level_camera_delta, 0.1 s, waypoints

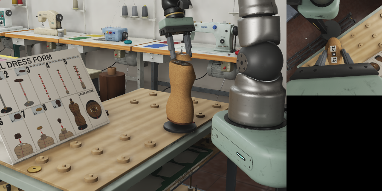R 125 222 1270, 15 94 -31, -91 1 -41, 49. Base. Camera 492, 0 27 96, 100 1 0

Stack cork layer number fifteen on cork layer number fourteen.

R500515500499500501492 B500500500
